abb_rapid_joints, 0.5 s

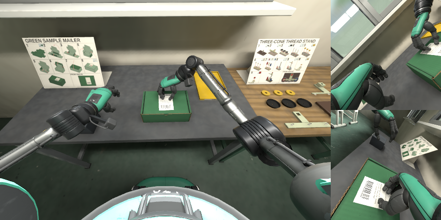R joints 51 14 -37 75 66 -82 -46, 535 -8 874, -5 4 -100, 16 99 3, 22, tips 20 30 123, 21 67 125, 4 65 124, -12 69 122, -27 71 109. L joints -13 63 -6 141 1 -48 55, 451 228 933, 50 1 -87, -85 17 -49, 50, tips 15 -15 124, 21 -80 126, 4 -79 125, -12 -79 121, -28 -82 110. Torso joints 262. Base. Head 0 47. Camera 121 0 1307, 60 0 -80, 0 -100 0
T_ROB_R: MoveAbsJ [51.3,13.7,-36.6,75.1,66.2,-82.1,-46.3], vmax, fine, tool0;
T_ROB_R: g_MoveTo 21.5;
T_ROB_R: Set_thumb [20.3,29.6,123.1];
T_ROB_R: Set_index [21.1,67.1,125.0];
T_ROB_R: Set_middle [4.1,65.3,123.9];
T_ROB_R: Set_ring [-12.1,69.1,121.5];
T_ROB_R: Set_little [-27.0,71.0,109.0];
T_ROB_L: MoveAbsJ [-12.6,63.4,-6.1,140.9,1.2,-48.1,54.6], vmax, fine, tool0;
T_ROB_L: g_MoveTo 49.8;
T_ROB_L: Set_thumb [15.3,-14.6,124.0];
T_ROB_L: Set_index [20.6,-79.5,125.6];
T_ROB_L: Set_middle [3.9,-79.3,125.2];
T_ROB_L: Set_ring [-12.5,-79.4,121.3];
T_ROB_L: Set_little [-27.6,-81.7,109.5];
Set_torso [261.8];
Set_base [0.0,0.0,0.0];
Set_head [0.0,46.9];

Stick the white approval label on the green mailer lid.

T_ROB_R: MoveAbsJ [55.8,10.2,-36.7,63.9,66.4,-80.7,-51.7], vmax, fine, tool0;
T_ROB_R: g_MoveTo 26.3;
T_ROB_R: Set_thumb [15.1,26.7,123.6];
T_ROB_R: Set_index [21.1,67.3,125.1];
T_ROB_R: Set_middle [3.6,68.1,125.6];
T_ROB_R: Set_ring [-12.1,68.8,121.6];
T_ROB_R: Set_little [-27.0,70.8,109.0];
T_ROB_L: MoveAbsJ [-11.7,63.3,-6.7,140.4,1.7,-48.1,54.3], vmax, fine, tool0;
T_ROB_L: g_MoveTo 50.2;
T_ROB_L: Set_thumb [15.4,-14.3,124.5];
T_ROB_L: Set_index [20.5,-79.7,125.6];
T_ROB_L: Set_middle [3.9,-79.2,125.1];
T_ROB_L: Set_ring [-12.4,-79.6,121.3];
T_ROB_L: Set_little [-27.7,-81.5,109.4];
Set_base [0.1,0.1,0.0];
Set_head [0.0,46.8];
